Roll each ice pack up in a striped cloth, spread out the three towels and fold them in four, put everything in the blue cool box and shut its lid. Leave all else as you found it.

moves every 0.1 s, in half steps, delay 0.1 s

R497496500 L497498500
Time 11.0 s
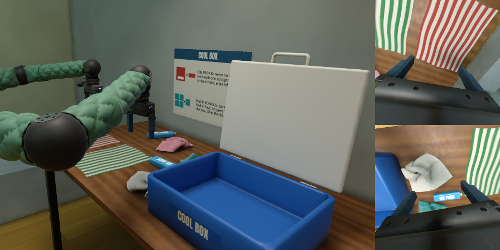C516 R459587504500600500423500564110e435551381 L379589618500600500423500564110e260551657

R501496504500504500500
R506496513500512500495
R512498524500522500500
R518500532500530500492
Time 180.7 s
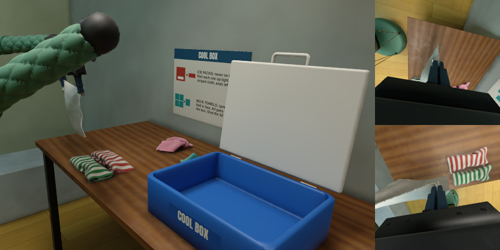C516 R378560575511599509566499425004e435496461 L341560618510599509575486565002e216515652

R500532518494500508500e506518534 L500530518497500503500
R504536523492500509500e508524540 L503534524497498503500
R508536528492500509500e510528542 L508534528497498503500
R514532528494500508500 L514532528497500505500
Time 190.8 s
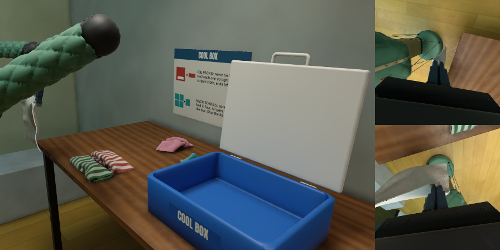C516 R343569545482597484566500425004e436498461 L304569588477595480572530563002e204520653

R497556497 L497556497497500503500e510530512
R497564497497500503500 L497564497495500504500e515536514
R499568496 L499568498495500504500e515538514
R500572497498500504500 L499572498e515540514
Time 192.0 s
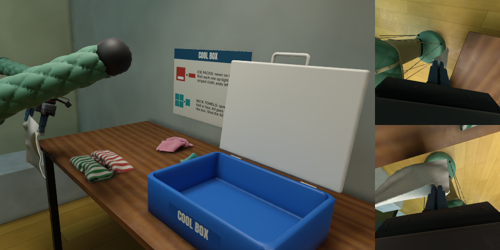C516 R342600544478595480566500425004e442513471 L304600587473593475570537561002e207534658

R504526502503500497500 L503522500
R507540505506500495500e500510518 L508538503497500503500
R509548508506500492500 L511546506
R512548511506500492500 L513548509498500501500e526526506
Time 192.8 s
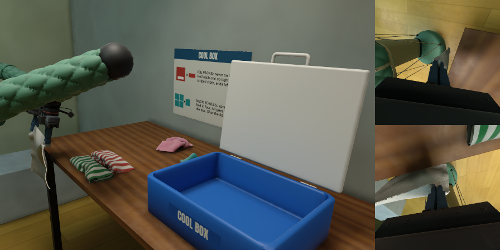C516 R347616548485598486566500425004e442517477 L308615591470591473569541560002e214541660

R527532522 L528532523498500501500
R532530525500500500500 L532528528498500501500
R535526531 L533526529498500501500
R537522534500500500500 L536520532498500501500
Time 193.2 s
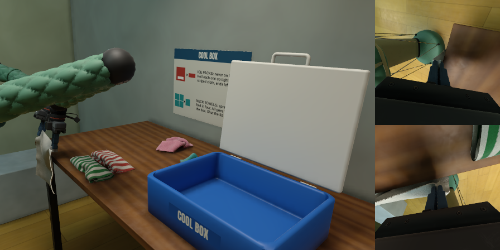C516 R352623553486598487566500425004e443521479 L314623596468590471568543559002e219546661

R540514534500500500500e504518507 L537516534500500503500e538510501
R539510533e504516507 L539510533e538506501
R539506533e502516509 L539506533500500500500e535508501
R539504535e502516509 L540504534e535508504
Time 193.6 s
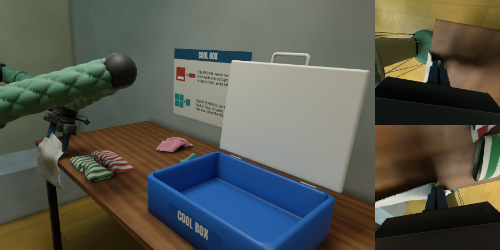C516 R361627561485598486566500425004e444524480 L322627603467590471567544559002e225547661

R541502538e502516511 L541504538e537510500
R543502537e502516511 L541502538e537510500
R544502539e500516513 L544502539e541510502
R544502539e500516516 L544500539e544508499
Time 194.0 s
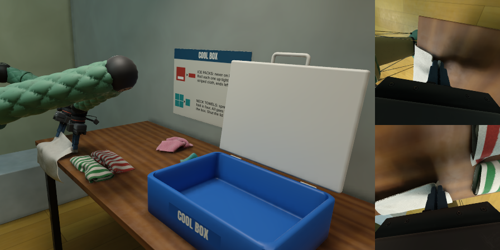C516 R370628569485598486566500425004e445526481 L331628611467590470568544559002e231548661

R544500539e500516518 L544500539e541510496
R544500539e500516518 L544500539e544510496
R544500539e499516520 L543502537e544512496
R543500540e498518523 L543500537e544512496
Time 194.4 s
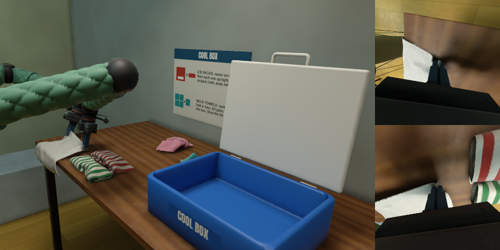C516 R379629577485598486566500425004e445528482 L341629620467590470568544559002e238549661

R540500537e498518523 L540502537e544512496
R540500537e498516523 L540500537
R539502533e498518523 L537500534
R539502533e497518527 L537500534
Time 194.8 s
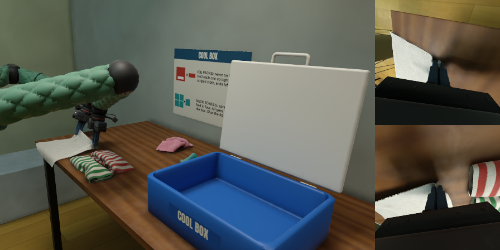C516 R388630586485598486566500425004e444530485 L350630628467590470568545559002e246550660

R537500534 L537500534
R537500534 L537500534
R536500532 L536500532
R536500532 L536500532
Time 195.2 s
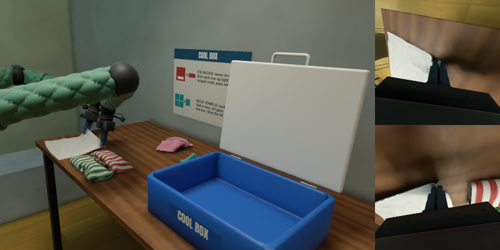C516 R396631593485598486566500425004e444532488 L358631636467590470568544559002e252551659

R533500532 L535502531e549512489
R533500532 L533500529
R535498531 L533498532
R535500531 L533500532
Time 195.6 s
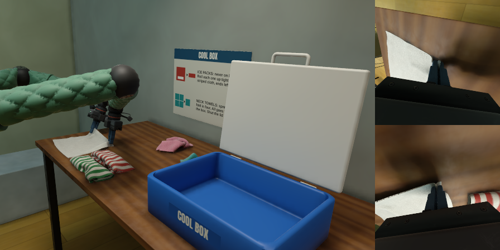C516 R404631600485598486566500425004e443534492 L366631642467590470568544559002e260552657

R532500528 L533500529
R525500523 L525500523
R517498517 L516500515e538510489
R507496508e493508522 L507498508
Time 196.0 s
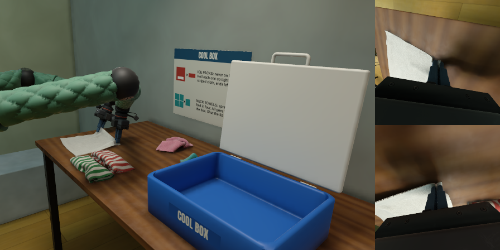C516 R411632607485598486566500425004e443536496 L373632649467590470568544559002e267554655

hold
hold
R499498498
hold
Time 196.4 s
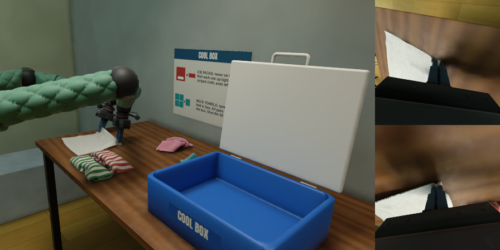C516 R412632608485598487566500425004e442535496 L374632650467590471568544559002e268553655

hold
hold
R500498500 L500498500
hold
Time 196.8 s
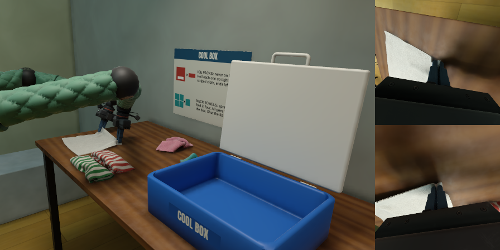C516 R412632608485598487566500425004e442535496 L374632650467590471568544559002e268553655

hold
hold
R499496498500500500510 L499494498500500500510
R499496496502500499521 L499492498500500500516
R500496494503500497500 L501490502
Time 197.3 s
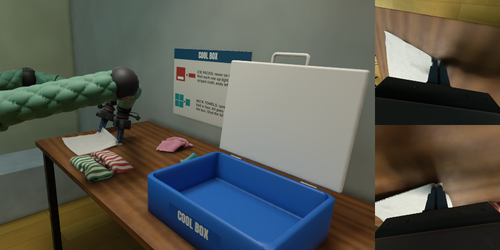C516 R413632608485598487566500425004e442536497 L374632650467590471568544559007e268553655

R503496495503502497516 L504488505500500500504
R502492496503502497500 L508488512502500499500
R502486496502500496504 L511488519503500497503
R502478499502500496500 L515490524502500496500
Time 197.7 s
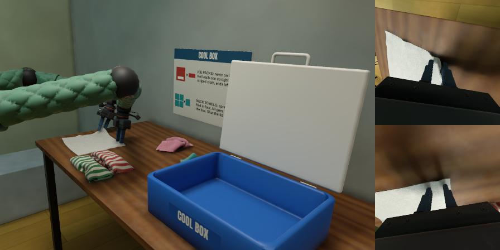C516 R413631607487599489566500424032e443535495 L376630652467590471568543559024e269553654

R502474499503500497500 L514488525502500496500
R502472499503496497500 L510488521505500496500
R502472499503488497500 L506486513506500495500
R500470497504478499500 L502482506508498491500
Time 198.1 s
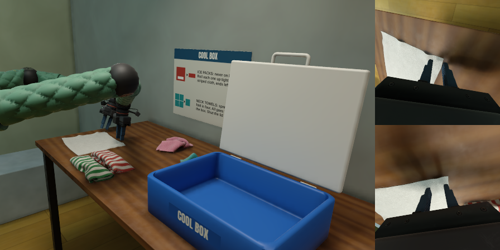C516 R414627607490599490567500426032e443532493 L379628657470592473569540560024e271553654

R500472497507470499500 L498476504511498488503e493488501
R499472496507464499500 L498470504512498487500e490480501
R497472497506462498500 L498470504512500487500e493484501
R499474498506464498500 L500472503512500487500e491492502
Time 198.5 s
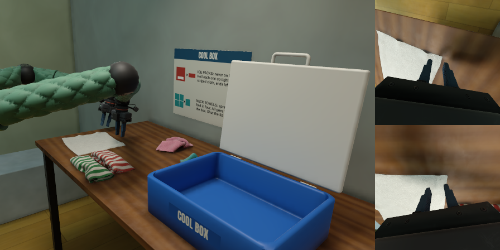C516 R415621606492599493582502443032e443531490 L379624658478595480571530564027e267548655

R500480500506464498497 L500476503512498487500
R499486498504464499497 L500482503511498488500
R497490497504464499500 L497486503509500492500
R499492498504464499500 L498488501506500495500
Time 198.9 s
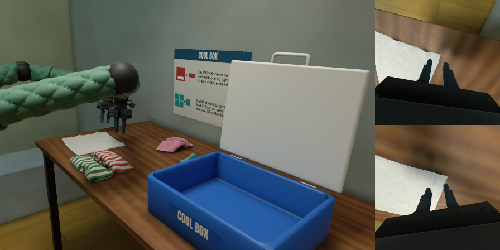C516 R415618606495600495594503467029e444530489 L380620659487598488573518566027e262545656

R499492498503464500500e499510511 L497488500505500493500
R497494497503464500500 L496490498503500495500
R497494497503464500500 L493490498505500496500
R499494498502464499500 L496492495505500496500
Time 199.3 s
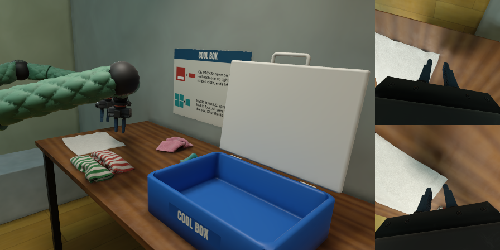C516 R414617606496600496600503493029e444531488 L379618659490599491574513566027e259543656

R500494497502462499500 L496492495505500496500
R499494498502464499500 L493492495503500495500
R499496498503464500500 L493492495503500495500
R496496498503464500500 L493492495503500495500
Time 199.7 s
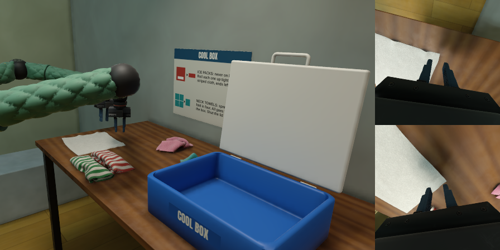C516 R415616606498600497598503520029e445532487 L378617658494600494574509567027e256542657

R497496497504464499497e498508513 L495492494505500496500
R499494498503464497497 L493494492505500496500
R499494498502464499500 L492494491505500496500
R497496497502464499500 L492494494503500495500
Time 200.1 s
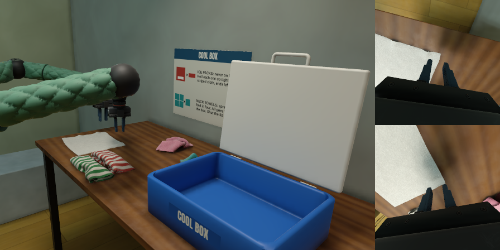C516 R415616606499600498589501545026e445532486 L377616657497600497574504567027e254541657

R497498497503464500500 L492496494503500495500
R499496498503470500500 L493498495
R500496500502480499500 L496496495503500497500
R499496498502490499500 L498496494
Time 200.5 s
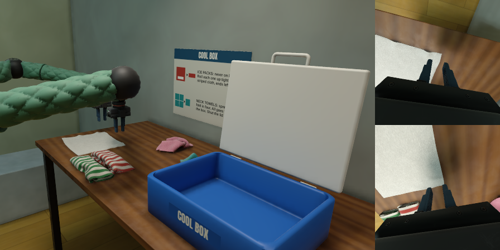C516 R415616606500600500576500565026e446534485 L376616656499600499574501567027e251541658

hold
hold
hold
R500506497 L500506497e517510498
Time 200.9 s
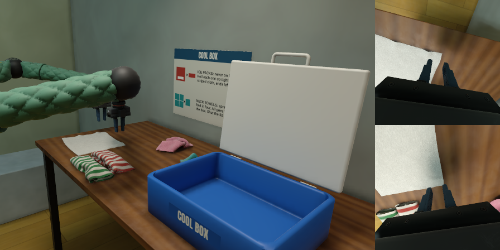C516 R415616605500600500574500567026e446534485 L376616656500600500574500567027e250541658

R502514496 L500514494500502500500e520512499
R503524495500502500500 L501524492e526520499
R505528493500504500500 L501530492500504500500e521526500
R505532493500506500500 L501532492500504500500e521528500
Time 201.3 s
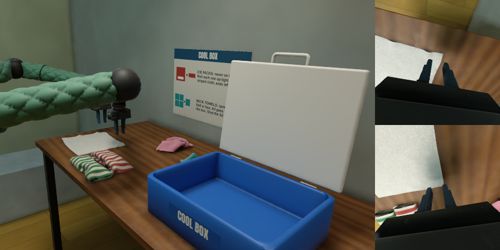C516 R415620605500600500575500566026e446536485 L377620655500600500575500566027e251541658

R505528493 L502526493500504500500e521528500
R500526494500504500500 L500524494500504500500e518526500
R499522496 L499522496500504500500e516522500
R499520498 L497522497e516522500
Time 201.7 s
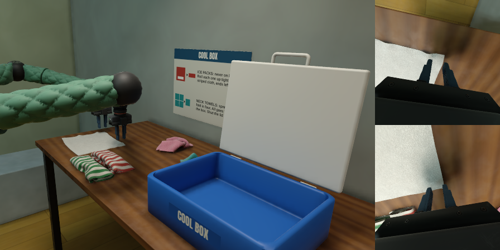C516 R416627604500600500577500563026e447539484 L377627654500600500577500564027e253545658

R499518498 L499520498e520520499
R499518498 L499516498
R499514498 L499514498
R497510500 L497510500
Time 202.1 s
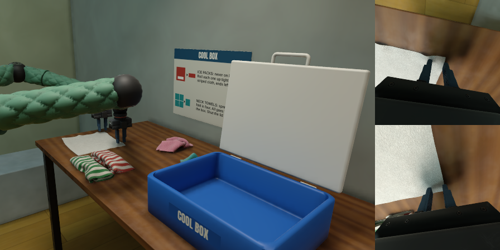C516 R417631604500600500577500563026e447541485 L377631653500600500577500563027e253546658

R497506500 L497506500
hold
hold
L499498498
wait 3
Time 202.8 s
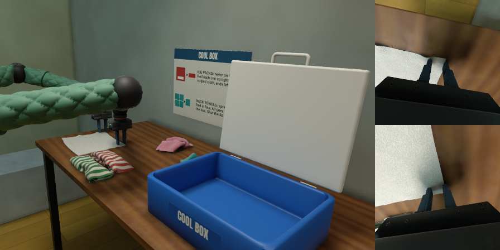C516 R416633604500600500577500563026e447542485 L377633653500600500577500563027e254548658

R499498498
R499500498 L497500500
R499502498 L497504500
R497504500 L499504498
R497504500 L499504498
R499504498 L499502498500500500497
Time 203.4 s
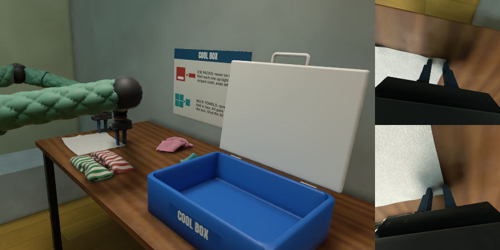C516 R416634604500600500577500563026e447543486 L377634654500600500577500563027e254548658

R499504498 L497504500500500500496
R499504498 L499504498
L499504498500500500503
hold
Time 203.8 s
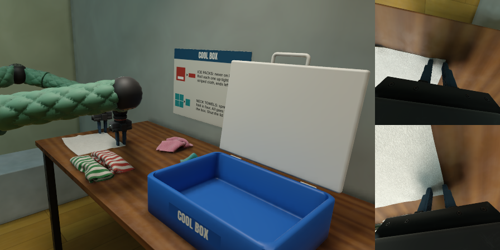C516 R416634604500600500577500563026e447543486 L377634653500600500577500563023e254549658

R499504498
hold
R499504498500502500494 L496502498500500500494
R497504497
R496504495500500500490 L495502497500500500490
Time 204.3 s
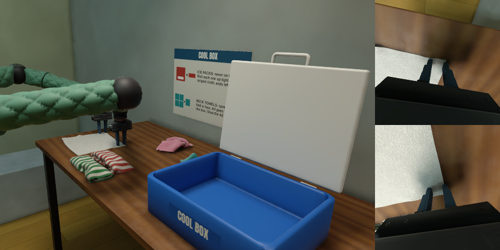C516 R416634604500600500578500563026e447543486 L377634653500600500577500563026e254549658

R495504494 L493502495
R493502495499500498495 L493504495500500500494
R493502495
R493504495500500500496 L495502497500500500496
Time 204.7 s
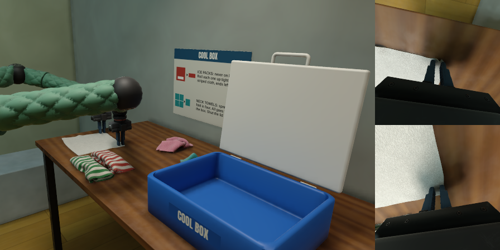C516 R416634603500600500578500563012e447543486 L376634653500600500577500563012e253549658

L493502495
R495502494500500500497 L493502495
R492504494 L493502495
R493504495 L493502495500500500495
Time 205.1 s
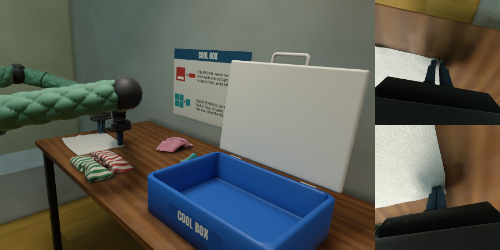C516 R415634603500600500578500563000e447543485 L376634652500600500577500563010e253549659

R493502495 L493504495
hold
R496504495 L495502497
hold
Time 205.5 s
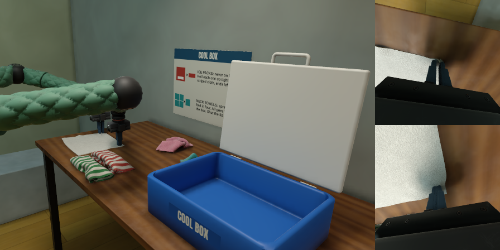C516 R414634602500600500578500563000e447543485 L375634652500600500577500563008e252549659

hold
L499504498
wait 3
L497502497
hold
hold
R496498498498500501510
R496494498498500501522
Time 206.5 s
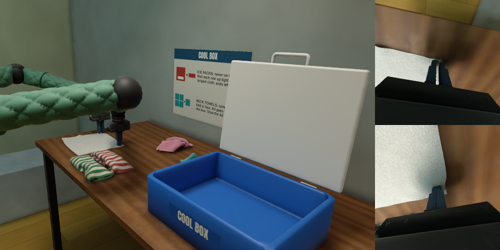C516 R414634602500600500578500563000e447543485 L375634652500600500577500563008e252549659

R497494497
R497494497500500500536
R497494497
R497494497
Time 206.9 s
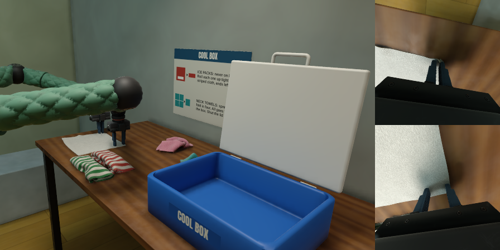C516 R414634602499600499578501563038e447543485 L375634652500600500577500563008e252549659

R497496497
hold
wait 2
R499500498
R499504498
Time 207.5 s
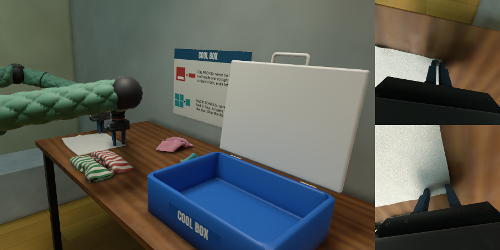C516 R414633602499600499578501563038e447542484 L375634652500600500577500563008e252549659

R499504498
R497504500
R497506500
hold
R499504498
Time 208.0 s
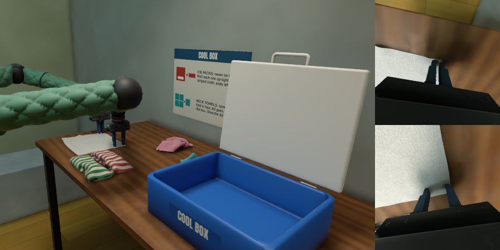C516 R414634602500600500578501563038e448543485 L375634652500600500577500563008e252549659

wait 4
R497504500500500500492
R496504498
R495504497500500500490
R495504494
R495504494500500500493
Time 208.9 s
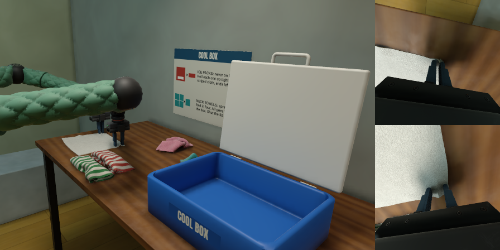C516 R414634601500600500578500563029e448543485 L375634652500600500577500563008e252549659

R492504494
R493504495500500500496
R492504494
R495506494500500500495
